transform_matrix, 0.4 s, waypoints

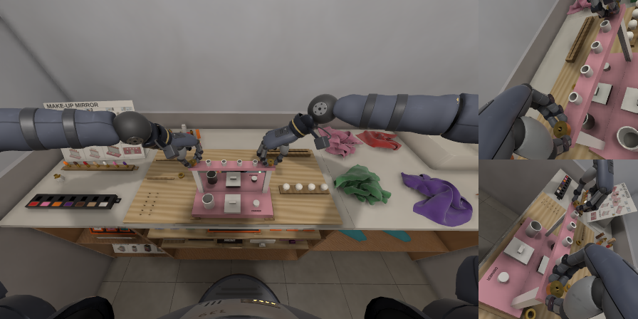R 490 -109 1043, 0 0 -100, 8 100 0, 17, tips 15 31 124, 24 62 125, 6 64 125, -10 42 57, -22 42 51. L 490 161 1043, 0 1 -100, -78 62 0, 17, tips 16 -31 124, 23 -63 125, 6 -64 125, -10 -42 56, -22 -41 51. Base. Head 0 48. Camera 129 0 1455, 67 0 -74, 0 -100 0
right matrix: -0.997 0.075 0.002 0.490 0.075 0.997 -0.004 -0.109 -0.002 -0.004 -1.000 1.043; gripper: 0.017; thumb: 0.015 0.031 0.124; index: 0.024 0.062 0.125; middle: 0.006 0.064 0.125; ring: -0.010 0.042 0.057; little: -0.022 0.042 0.051
left matrix: -0.621 -0.784 0.002 0.490 -0.784 0.621 0.008 0.161 -0.008 0.004 -1.000 1.043; gripper: 0.017; thumb: 0.016 -0.031 0.124; index: 0.023 -0.063 0.125; middle: 0.006 -0.064 0.125; ring: -0.010 -0.042 0.056; little: -0.022 -0.041 0.051
base: 0.000 0.000 0.000
head: 0.001 0.837

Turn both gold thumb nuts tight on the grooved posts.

right matrix: -0.856 0.516 0.002 0.491 0.516 0.856 -0.003 -0.110 -0.003 -0.002 -1.000 1.043; gripper: 0.002; thumb: 0.016 0.039 0.122; index: 0.023 0.059 0.124; middle: 0.006 0.058 0.123; ring: -0.011 0.042 0.056; little: -0.021 0.041 0.052
left matrix: -0.908 -0.419 0.002 0.492 -0.419 0.908 0.003 0.161 -0.003 0.001 -1.000 1.043; gripper: 0.003; thumb: 0.015 -0.043 0.121; index: 0.023 -0.058 0.123; middle: 0.005 -0.058 0.123; ring: -0.010 -0.042 0.057; little: -0.021 -0.041 0.051
